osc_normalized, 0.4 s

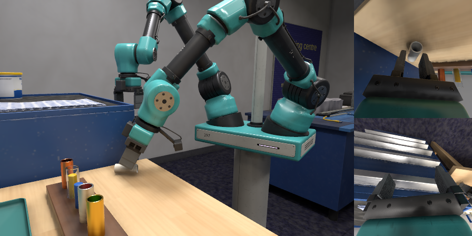R 500 -307 149, 0 0 -100, -8 100 0, 94. L 708 -56 37, 29 -37 -89, 79 61 0, 32. Camera 1110 440 257, -76 -63 -17, -64 77 1

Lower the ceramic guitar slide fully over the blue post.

[0.000, 0.000, 0.000, 0.000, 0.000, 0.000, -1.00, -0.001, -0.004, -0.090, 0.000, 0.000, 0.000, 0.31]
